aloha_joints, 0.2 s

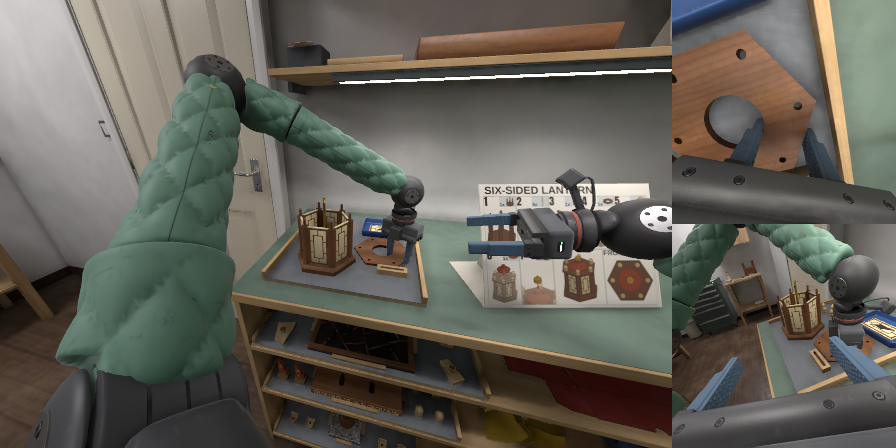R joints 85 34 -73 117 -45 39 -43, 583 148 217, -30 92 -26, 95 31 0, 110. L joints -35 134 25 117 116 -60 44, 678 346 25, 0 0 -100, 2 -100 0, 48. Torso joints 458. Base. Camera 127 67 420, 64 64 -43, 71 -71 -1
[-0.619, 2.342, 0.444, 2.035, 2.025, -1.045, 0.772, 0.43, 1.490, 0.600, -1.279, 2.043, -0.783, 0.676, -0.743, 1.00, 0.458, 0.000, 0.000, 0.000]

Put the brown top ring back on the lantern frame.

[-0.603, 2.340, 0.450, 2.034, 2.039, -1.063, 0.766, 0.34, 1.490, 0.601, -1.279, 2.043, -0.783, 0.675, -0.743, 1.00, 0.458, 0.000, 0.000, 0.000]
